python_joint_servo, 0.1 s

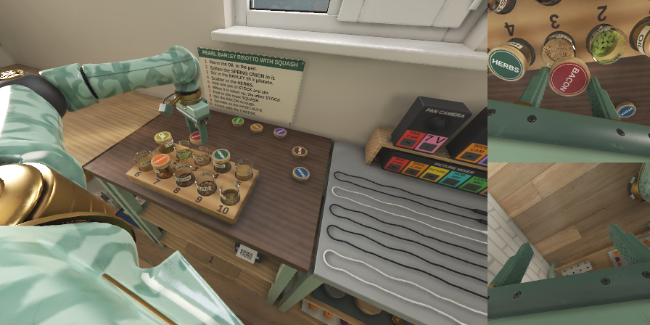R joints 58 115 -128 102 116 -14 -36, 29 -605 729, 0 -1 -100, -1 100 -1, 110. L joints 109 84 -98 103 126 -109 49, 431 480 953, 2 0 -100, 10 100 0, 55. Torso joints 274. Base. Head 40 45. Camera 154 52 1311, 54 45 -71, 64 -77 0
right.servo_j([1.012, 2.013, -2.242, 1.775, 2.032, -0.248, -0.632])
right.gripper.move(0.110)
left.servo_j([1.906, 1.461, -1.716, 1.806, 2.193, -1.901, 0.858])
left.gripper.move(0.055)
torso.move(0.274)
base.move(0.000, 0.000, 0.000)
head.move(0.699, 0.787)

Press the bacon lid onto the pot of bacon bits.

left.servo_j([1.921, 1.589, -1.685, 2.012, 2.249, -1.979, 0.978])
left.gripper.move(0.040)
